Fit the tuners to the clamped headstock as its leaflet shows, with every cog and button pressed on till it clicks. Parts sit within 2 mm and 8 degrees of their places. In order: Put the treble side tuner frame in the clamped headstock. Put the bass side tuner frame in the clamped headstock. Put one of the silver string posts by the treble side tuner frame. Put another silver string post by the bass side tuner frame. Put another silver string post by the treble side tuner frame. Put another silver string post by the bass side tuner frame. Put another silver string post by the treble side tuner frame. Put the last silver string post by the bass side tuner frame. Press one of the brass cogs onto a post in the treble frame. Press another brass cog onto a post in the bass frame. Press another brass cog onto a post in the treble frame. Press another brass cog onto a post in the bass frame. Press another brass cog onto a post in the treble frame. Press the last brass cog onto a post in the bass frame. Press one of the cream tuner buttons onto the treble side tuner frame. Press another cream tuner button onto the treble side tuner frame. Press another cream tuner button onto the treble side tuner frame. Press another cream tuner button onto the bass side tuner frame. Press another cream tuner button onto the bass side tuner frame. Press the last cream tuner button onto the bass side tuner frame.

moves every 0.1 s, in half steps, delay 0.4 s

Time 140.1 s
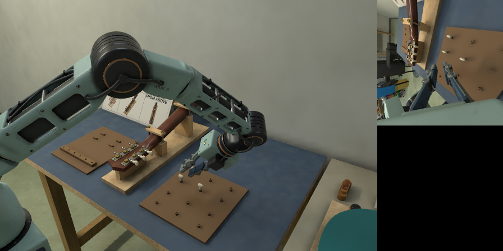C530 R497645432445574539582556509019e470543375

R528520499528456474500e513524498
R524526502527458476500e514528499
R520532506524460477500e513528498
R506536510518470483500
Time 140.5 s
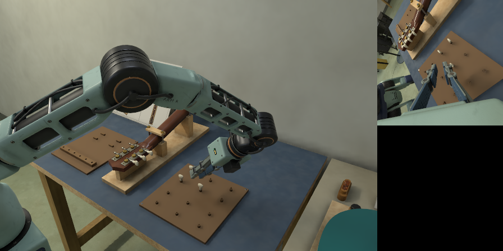C530 R505648431447576537581533548019e473548373

R493532512510484490500
R492518507
hold
R500500500500500500500
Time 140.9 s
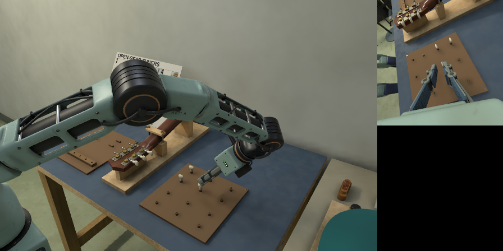C530 R510653432449578536564506576019e477555373

hold
hold
hold
hold
